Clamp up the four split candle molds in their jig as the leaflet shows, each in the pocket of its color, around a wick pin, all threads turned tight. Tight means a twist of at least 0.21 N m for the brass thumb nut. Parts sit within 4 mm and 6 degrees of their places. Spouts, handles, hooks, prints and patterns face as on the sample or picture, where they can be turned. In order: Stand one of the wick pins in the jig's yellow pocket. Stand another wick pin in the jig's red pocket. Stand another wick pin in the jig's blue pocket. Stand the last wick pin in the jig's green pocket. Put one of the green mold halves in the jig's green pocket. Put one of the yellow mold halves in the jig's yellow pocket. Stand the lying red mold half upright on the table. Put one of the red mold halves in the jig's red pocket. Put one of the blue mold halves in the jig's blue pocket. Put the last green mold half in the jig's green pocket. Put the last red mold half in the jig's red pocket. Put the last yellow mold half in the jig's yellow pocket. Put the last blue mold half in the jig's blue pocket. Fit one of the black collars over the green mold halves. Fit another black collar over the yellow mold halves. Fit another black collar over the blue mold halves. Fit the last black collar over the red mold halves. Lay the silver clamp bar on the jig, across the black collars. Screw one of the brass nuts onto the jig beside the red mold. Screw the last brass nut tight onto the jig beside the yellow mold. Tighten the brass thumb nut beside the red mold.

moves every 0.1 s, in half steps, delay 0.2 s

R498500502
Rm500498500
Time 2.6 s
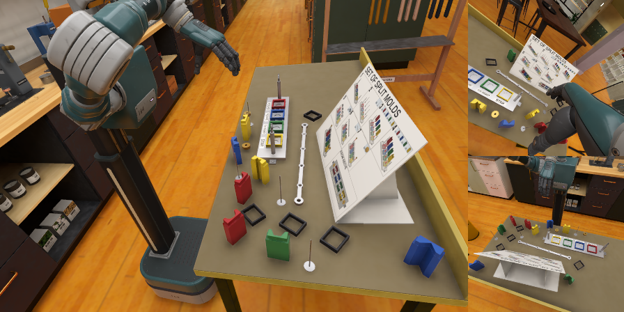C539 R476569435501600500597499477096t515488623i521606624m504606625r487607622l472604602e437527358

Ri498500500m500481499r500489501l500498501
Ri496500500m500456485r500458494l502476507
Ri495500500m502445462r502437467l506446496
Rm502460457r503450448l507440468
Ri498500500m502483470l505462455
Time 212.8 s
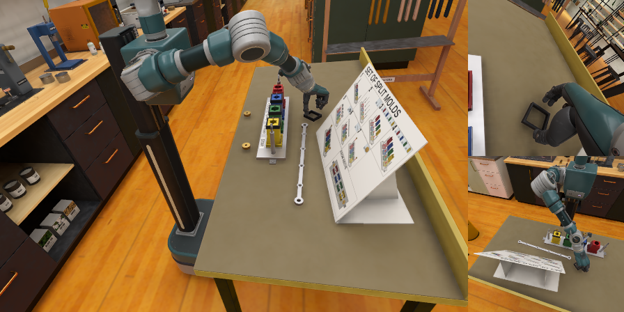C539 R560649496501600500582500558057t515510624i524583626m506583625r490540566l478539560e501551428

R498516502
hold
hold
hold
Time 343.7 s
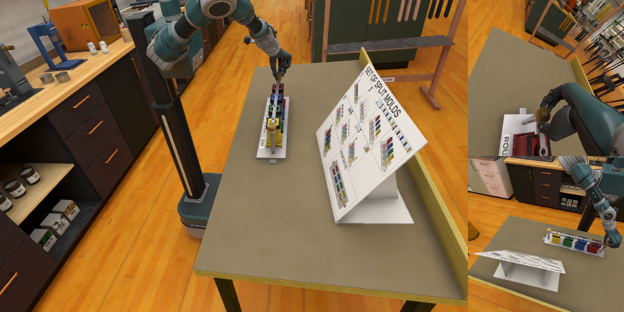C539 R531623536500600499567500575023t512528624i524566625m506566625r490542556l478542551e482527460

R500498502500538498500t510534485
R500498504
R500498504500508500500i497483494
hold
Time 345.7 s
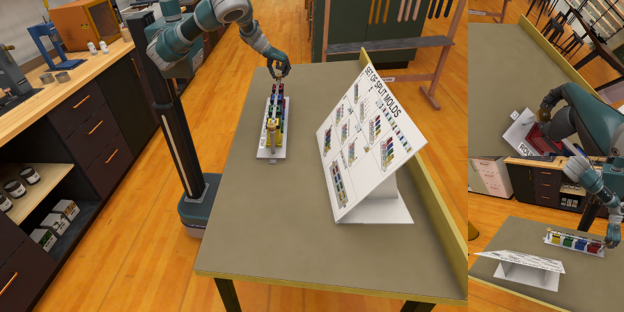C539 R531623537501600500600499504022t512528624i524565625m506566625r490543556l478542551e490532465

R500498502500526500500
R500498502500524500500
R500498500500516500500t513535485
hold
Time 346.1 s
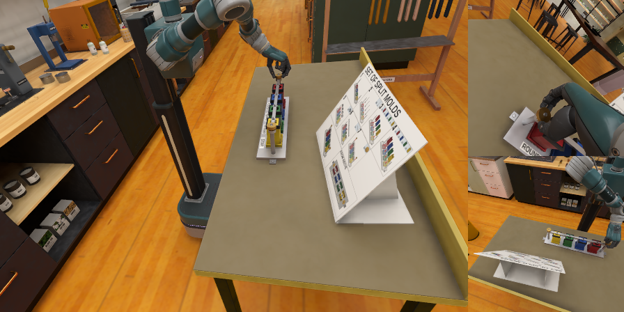C539 R531623537501600500600499491022t512528624i524565625m506566625r490543556l478542551e491532469

hold
R502498502498510500500e508512501
R502498502498520500500e514524501
R502498500498526500500
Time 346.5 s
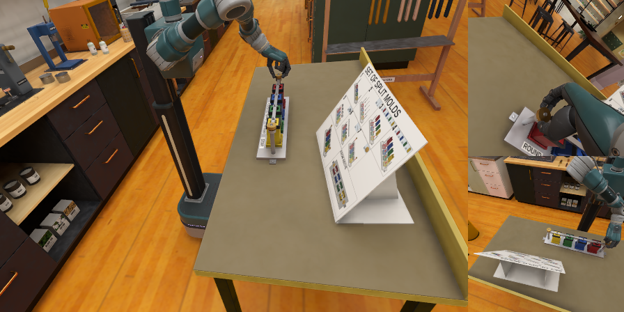C539 R531623537501600500599499487023t513528624i524565625m506566625r490543556l478542551e491532469

R500498500500524500500
R500498500500516500500
hold
hold
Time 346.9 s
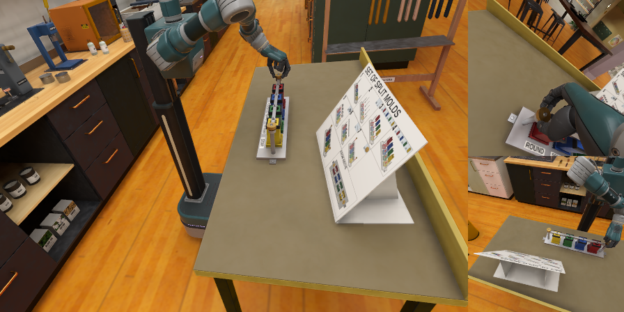C539 R531623537501600500597499474023t514528624i524565625m506566625r490543556l478542551e493535471

R500498500498512500500
R500498500498520500500
R500498502500526500500
R500498500500524502500
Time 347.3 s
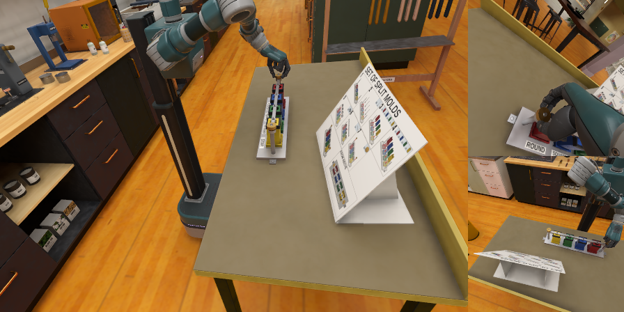C539 R531623537501600500595499468023t514528624i524565625m506566625r490543556l478542551e494535473

R500498500500518502500t513535485
hold
R500498500
R500498500498502500500
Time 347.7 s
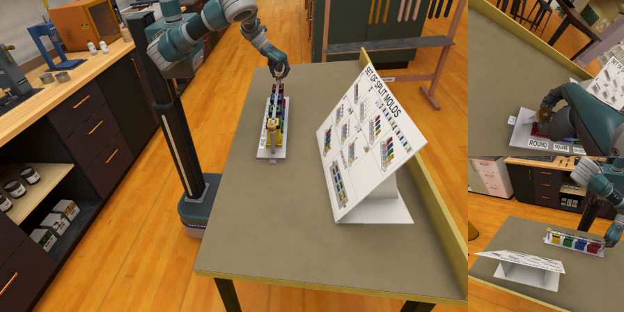C539 R531623537501600500591499458023t514528624i524565625m506566625r490543556l478542551e495535475

hold
hold
R500498500500512500500
R500498500500520500500
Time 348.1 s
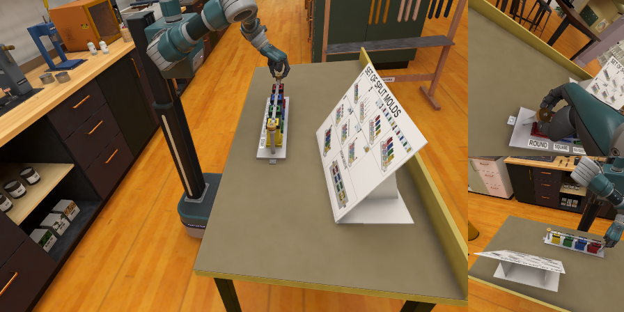C539 R531623537501600500591499459023t514528624i524565625m506566625r490543556l478542551e495535475

R500498500500526500500
R500498500498524502500
R500498500498518502500
hold
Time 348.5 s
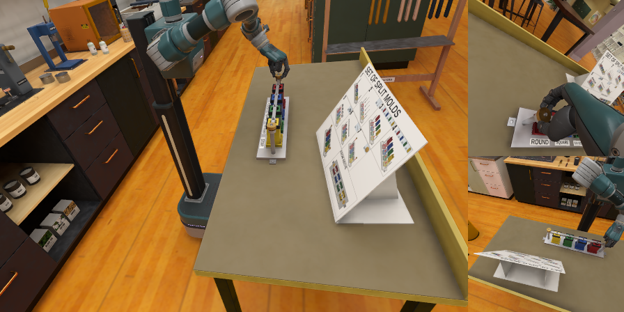C539 R531623537501600500585499448023t513528624i524565625m506566625r490543556l478542551e496536478

R500498498500504500500t515535485m499483493
hold
hold
hold
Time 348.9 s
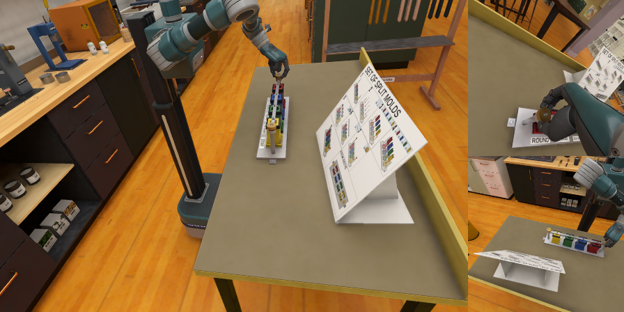C539 R531623537501600500584499445023t514528624i524565625m506566625r490543556l478542551e497536478

R500498498500508500500
R500498498500514500500
R500498500498516500500
R500498500498516500500
hold
